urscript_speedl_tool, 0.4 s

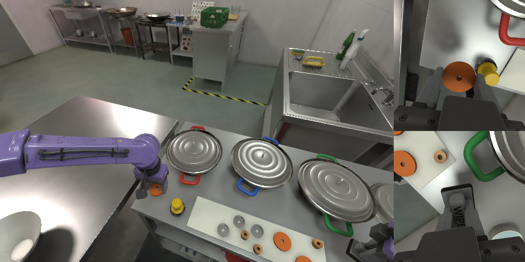R 476 567 99, 0 100 0, 73 0 69, 21. L -144 563 293, 0 100 0, 98 0 -22, 53. Base. Camera 681, 0 70 72, 100 0 0

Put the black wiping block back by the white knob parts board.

speedl(in_tool([-0.017, -0.031, 0.084, 0.00, 0.01, -1.08]), a=5) # right
rq_move(254) # right
speedl(in_tool([0.000, 0.000, 0.000, 0.00, 0.00, 0.00]), a=5) # left
rq_move(137) # left
set_base([0.000, 0.000, 0.000])
